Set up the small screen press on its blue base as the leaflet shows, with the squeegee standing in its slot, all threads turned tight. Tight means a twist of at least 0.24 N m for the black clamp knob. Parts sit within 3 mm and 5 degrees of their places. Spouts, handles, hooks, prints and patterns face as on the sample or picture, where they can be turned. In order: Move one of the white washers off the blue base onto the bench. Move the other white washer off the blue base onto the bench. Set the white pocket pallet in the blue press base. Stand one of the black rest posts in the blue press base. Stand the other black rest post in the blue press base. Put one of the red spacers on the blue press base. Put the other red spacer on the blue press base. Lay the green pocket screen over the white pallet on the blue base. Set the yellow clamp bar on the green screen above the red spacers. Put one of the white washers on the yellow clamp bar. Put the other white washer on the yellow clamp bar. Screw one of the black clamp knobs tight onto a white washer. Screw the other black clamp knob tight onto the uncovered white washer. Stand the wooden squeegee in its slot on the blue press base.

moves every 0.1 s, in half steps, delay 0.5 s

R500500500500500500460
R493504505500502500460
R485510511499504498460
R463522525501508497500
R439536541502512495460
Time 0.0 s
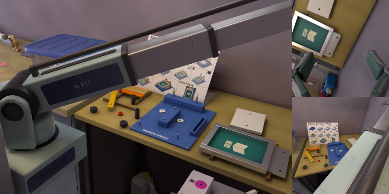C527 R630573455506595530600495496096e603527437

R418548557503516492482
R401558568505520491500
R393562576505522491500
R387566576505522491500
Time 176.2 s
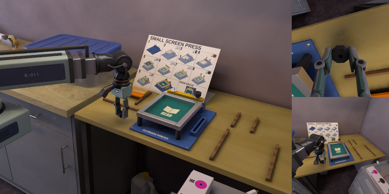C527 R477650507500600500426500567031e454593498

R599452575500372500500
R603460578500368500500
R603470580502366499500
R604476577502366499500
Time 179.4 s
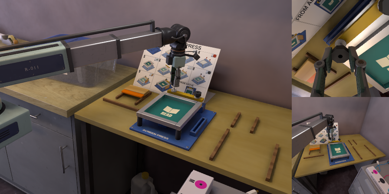C527 R535632551499600501528501404031e514578539

hold
R500504500500524500500
R500504500500550500500
R500504500500588500500
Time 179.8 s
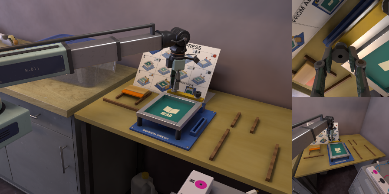C527 R535636551499600500528501404031e513581539

R500504500498616501500
R498504501498634501500
R498504501498642501500
R498504501498644501500
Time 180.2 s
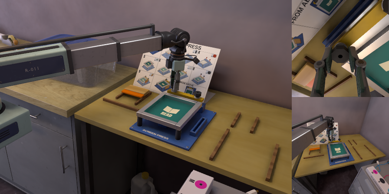C527 R535636551500600500519501402031e513581540

R498504501498646501500
R500504500499646503500
R500504500499648503500
R500504500499648503500
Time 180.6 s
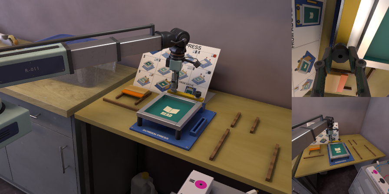C527 R535636551500600500456500410031e513581540

R500504500499648503500
R498504501501646502500
R498504501501646502500
R500504500501646502500
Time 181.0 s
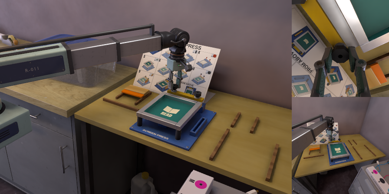C527 R535636551500600500406500467031e513581540

R500504500501648502500
R500504500501648502500
R500504500501648502500
R500504500501646502500
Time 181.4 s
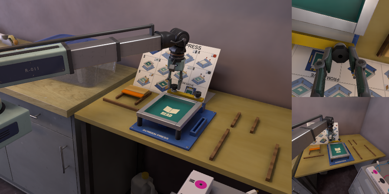C527 R535636551501600500410500544031e513581540

R500504500501646502500
R500504500501646502500
R500504500501648502500
R500504500501648502500
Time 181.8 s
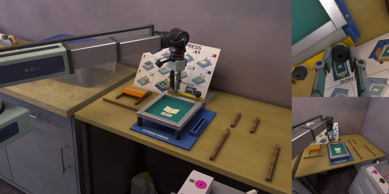C527 R535636551500600500458501591031e513581540

R500504500500648500500
R500504500500646500500
R500504500500646500500
R500504500500646500500
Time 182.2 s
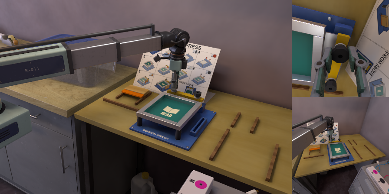C527 R535636551500600499544501590031e513581540

R500504500500648500500
R500506500500648500500
R500506500500644500500
R500504500500628500500
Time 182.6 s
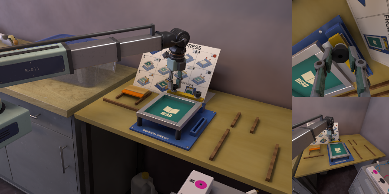C527 R535636551500600500594501533031e513581540

R500504500500604500500
R500504500500568500500
R500504500500538500500
hold
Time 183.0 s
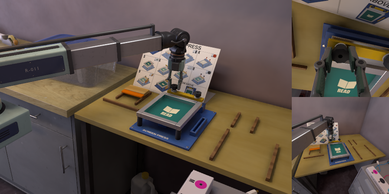C527 R535636551500600500590500456031e514581540

hold
hold
hold
R498504501500500500512
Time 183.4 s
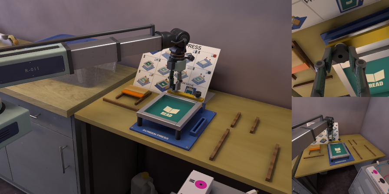C527 R535636551500600500563500422031e513581540

hold
hold
R500504500
R500500500500496500500
R500500500500476500500
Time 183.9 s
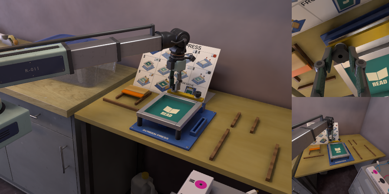C527 R535636551500600500560500420031e513581540

R500500500500450500500
R500500500500414500500
R500500500500388500500
R500500500500368500500
